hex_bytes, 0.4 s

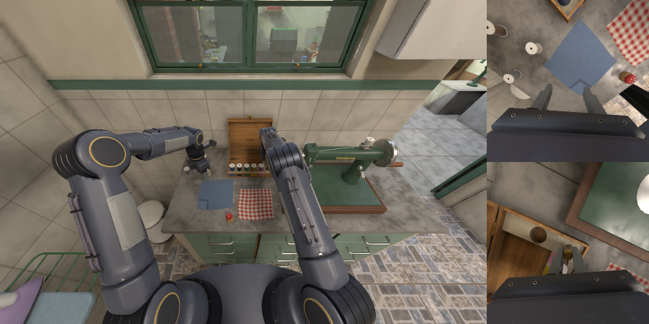R 141 678 619, 13 99 7, 49 0 -87, 17. L -192 597 480, 0 100 -1, 63 -1 -77, 60. Base. Camera 739, 0 73 69, 100 0 0

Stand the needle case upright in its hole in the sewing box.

7EB806875800800800B63800800800800800800738800800800
